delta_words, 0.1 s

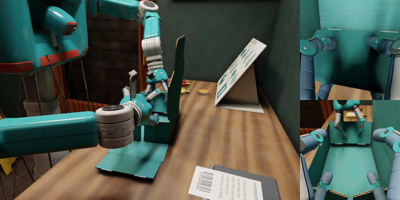R -13 221 555, 24 16 96, 66 69 -29, 82, tips 0 -48 123, 48 0 123, 0 47 124, -48 0 123. L 47 292 754, 18 95 -27, -87 2 -50, 58, tips 0 38 123, 33 0 123, 0 -33 123, -33 0 123. Base. Camera 340, 0 35 94, 100 -1 0

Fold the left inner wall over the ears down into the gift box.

R left 1 down 9 tipleft 1 open 12t500499500i500500500m500512499r491500499 L right 3 down 10 away 2 tipaway 2 ccw 2 tipright 1 close 12t500493499i491500497m500508498r509500497 B500500500
